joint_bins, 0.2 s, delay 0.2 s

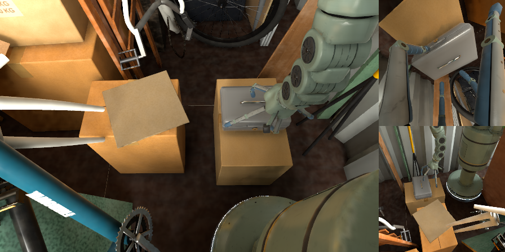R joints -8 28 2 29 2 -15 -3, 461 38 476, 39 1 -92, 92 8 39, 103, tips 0 -58 191, 137 -44 167, 34 47 191, -34 47 191, -137 -44 167. Torso joints 19. Camera 56 262 1162, 45 4 -89, 1 -100 -4

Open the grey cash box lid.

128 128 128 128 128 128 128 144 128 128 128 128 128 128 128 128 128 128 128 128 128 128 128 128
